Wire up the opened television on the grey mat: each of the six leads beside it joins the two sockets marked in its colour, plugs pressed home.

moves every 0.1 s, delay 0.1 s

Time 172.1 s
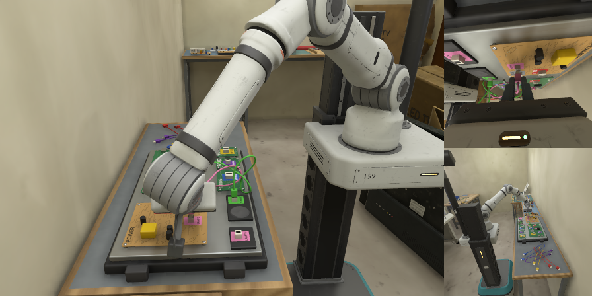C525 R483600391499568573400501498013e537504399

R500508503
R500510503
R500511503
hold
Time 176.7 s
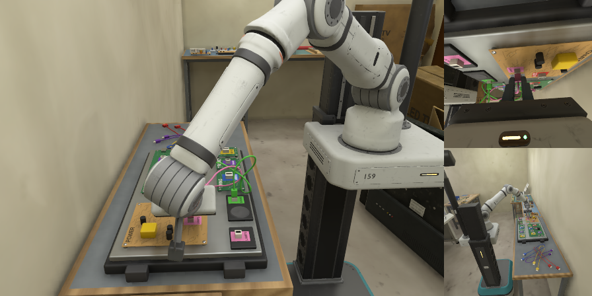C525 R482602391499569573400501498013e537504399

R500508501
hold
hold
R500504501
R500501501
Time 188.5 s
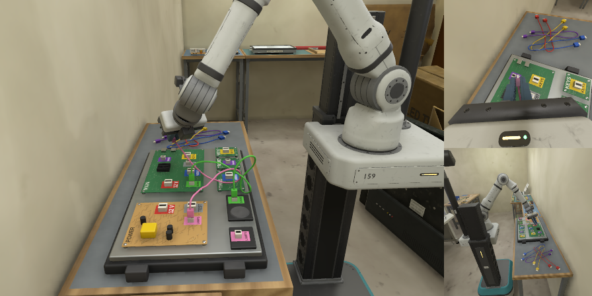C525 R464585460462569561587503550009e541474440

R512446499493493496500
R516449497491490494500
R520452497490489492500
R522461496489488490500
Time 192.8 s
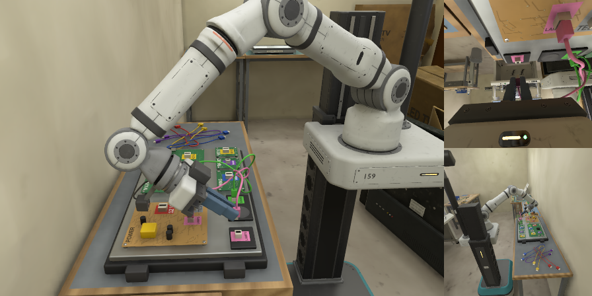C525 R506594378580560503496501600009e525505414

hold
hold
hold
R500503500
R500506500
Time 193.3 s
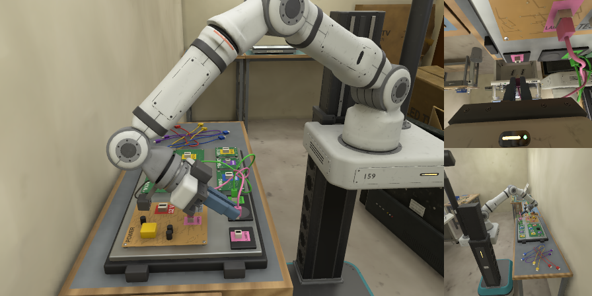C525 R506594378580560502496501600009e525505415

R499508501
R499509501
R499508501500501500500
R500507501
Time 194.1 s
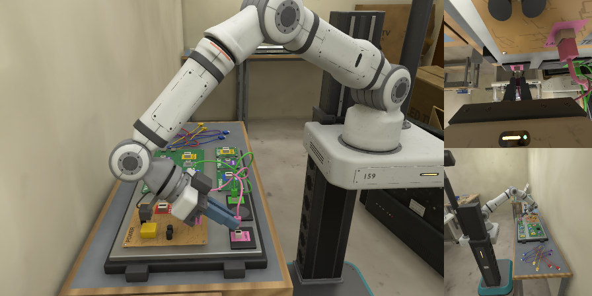C525 R506601379580560502497501600009e523508414

R501505501
R500506500
hold
hold
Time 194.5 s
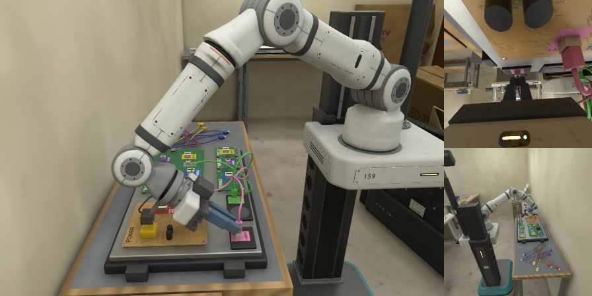C525 R507603379580560502497501600009e523509414

R500502501
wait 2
R500506500
R500509500
hold
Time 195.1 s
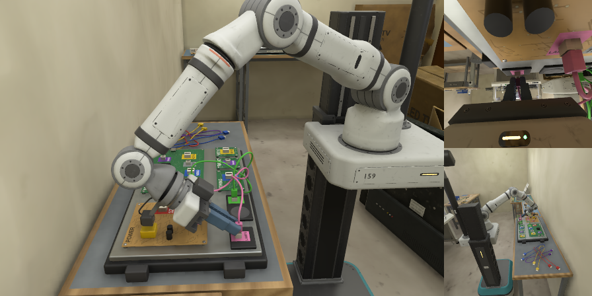C525 R507604379580560501497501600009e522510414

R501507500
hold
hold
R501508500
R501509500
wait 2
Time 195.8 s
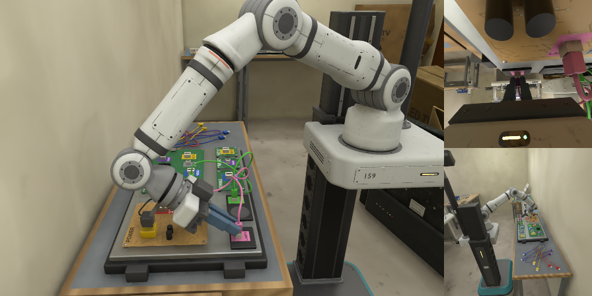C525 R507604379581559502497501600009e522511413

R501505500500500501500
R501501500500500500510
R501500500500500500506
hold
hold
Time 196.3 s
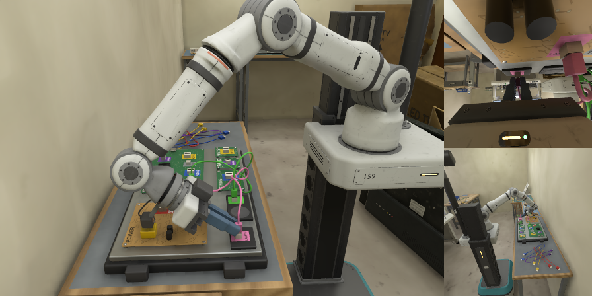C525 R507604379581559502497501600009e522511413

R500499500
R499497500
R500496500
R500497500
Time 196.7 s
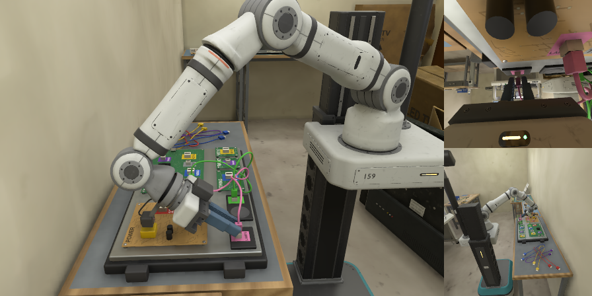C525 R507603379581559502497501600015e522510414

hold
R500500500
R500500500500500500485
hold
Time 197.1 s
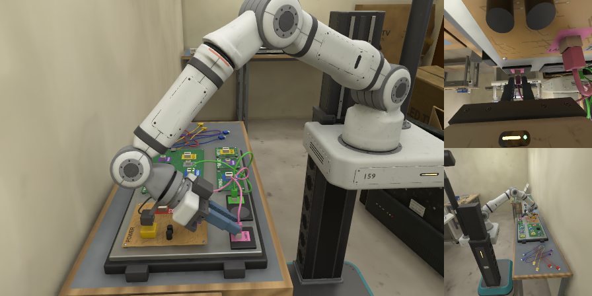C525 R507603379581559502497501600015e522510414

hold
hold
hold
R500502500
R500505500
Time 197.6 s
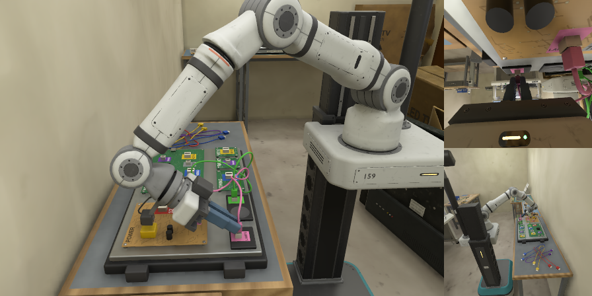C525 R507602379581559502497501600009e522510414

R501507500
R501508500
R501508500
R500509500
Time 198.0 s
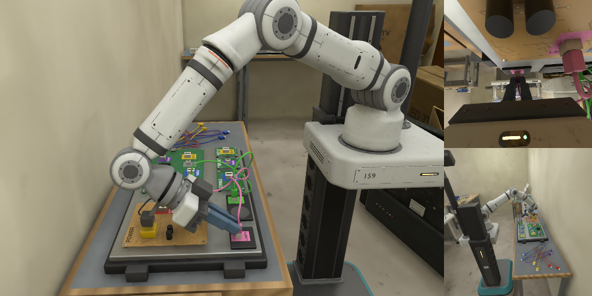C525 R507603379581558502497501600009e522511413

hold
hold
R501506500
R501503500
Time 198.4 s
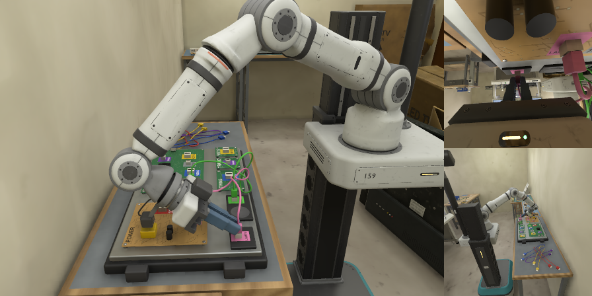C525 R507603379582558502497501600009e522512413

R501500500
R501498500
hold
R500497500
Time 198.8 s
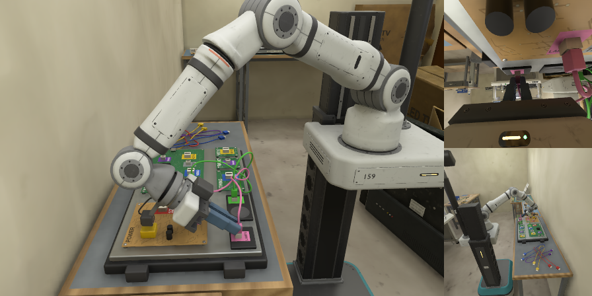C525 R507603379580559502497501600009e522510414

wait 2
R500499500
R500500500500501499510
R500500500500501500506
R500500500500500500500
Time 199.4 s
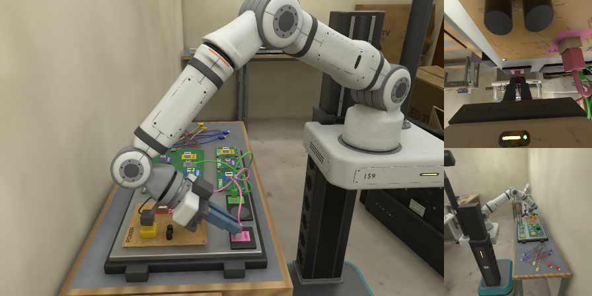C525 R507603379581559501498501600010e522510414

hold
hold
R500498500
R501497500500500500485
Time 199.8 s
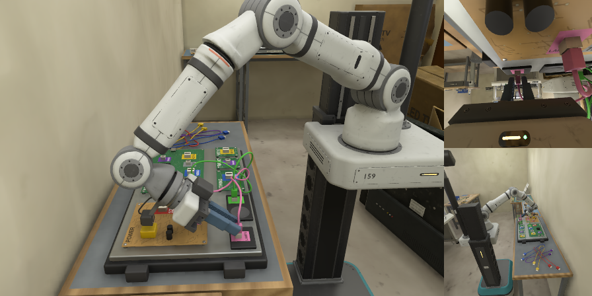C525 R507603379581559502497501600015e522510414

hold
R500499500
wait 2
R500502500
R500504500
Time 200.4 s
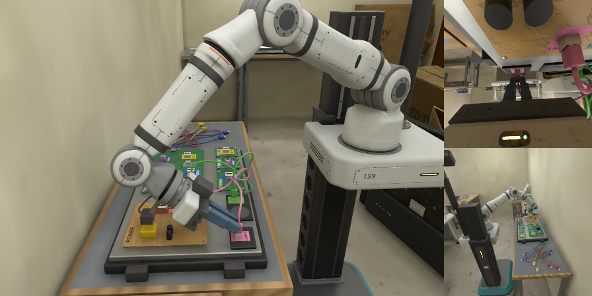C525 R507602379580559502497501600009e523509414

R500506500
R500508500
hold
hold
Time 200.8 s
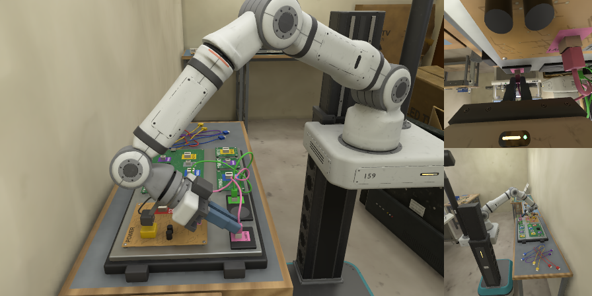C525 R507602379581558502497501600009e522511414

R500504500
R501501500
R501500500
hold
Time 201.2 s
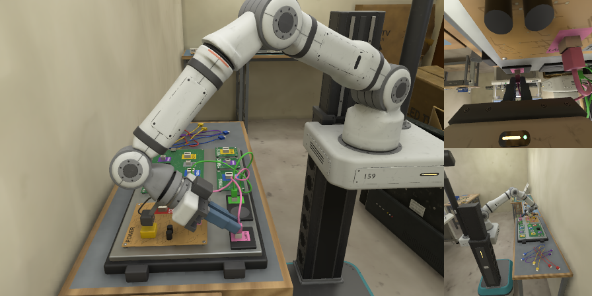C525 R507602379581558502497501600009e522510414

hold
R500500500500500500515
hold
hold
hold
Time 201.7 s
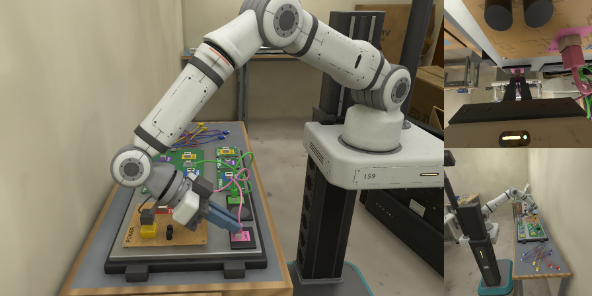C525 R507602379581559502497501600012e522510414

hold
hold
R498498500500500500506
R493495500
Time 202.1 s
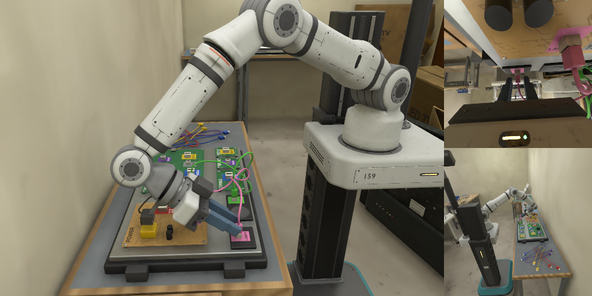C525 R507602379581559502497501600024e522510414

R489488500
R487478500
R488465501
R491452503
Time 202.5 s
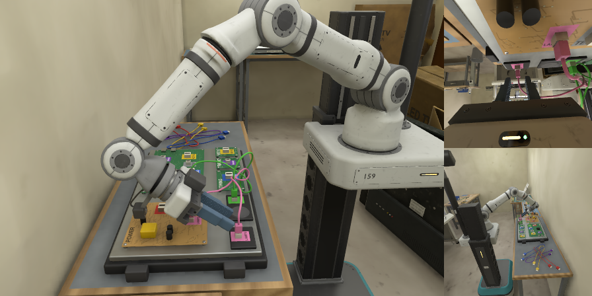C525 R503597379581559502497501600030e522509415

R493444507500501501500
R493441513500503502500
R492446521500509506500
R492457529501516512500
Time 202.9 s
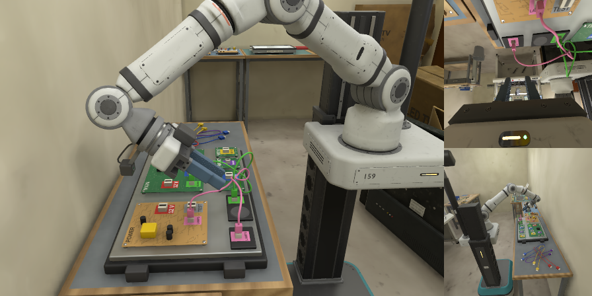C525 R499574382579561500500501600030e527497420

R493470534503522517500
R494482536505527520500
R494491536507529521500
R495496537510529521500
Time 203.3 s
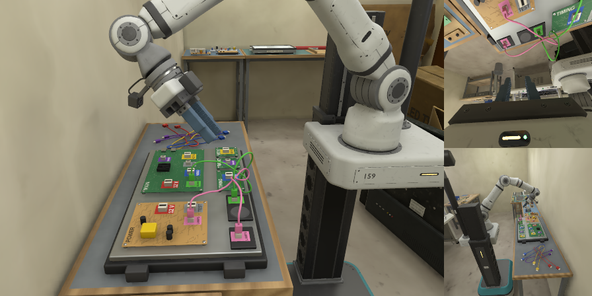C525 R496560396559578480531501595030e540476436

R495499538513529520500
R495502540515529518500
R494504542517528516500
R494506543518528514500
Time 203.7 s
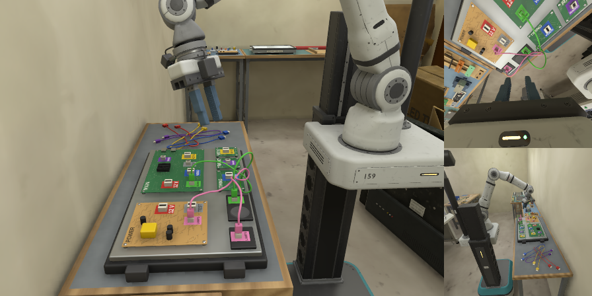C525 R494560413523595477569501572030e560461447

R494508544519527512500
R495509546519526510500
R495511548520525508500
R494513551520525505500
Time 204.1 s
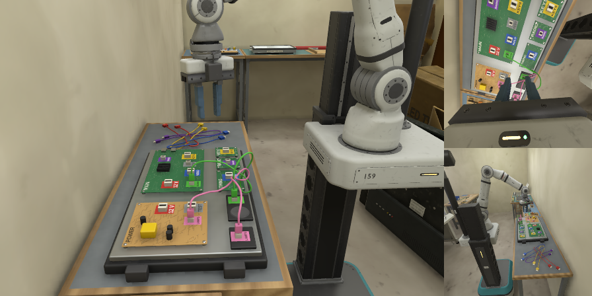C525 R492563432500600499592501538030e569457451

R494514553519524503500
R493515555519523501500
R494517557518522500500
R493518558517520499500
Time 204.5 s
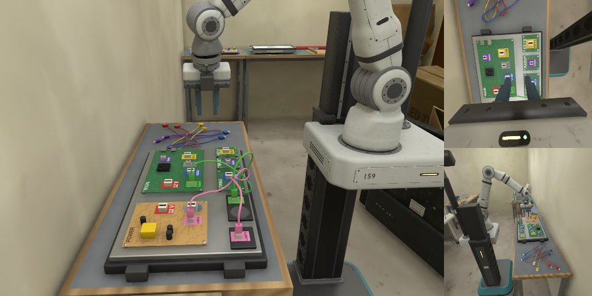C525 R489569455499596527600500503030e564459452

R494519560516518497500
R494520560515517496500
R494521560513516496500
R494522560511514496500
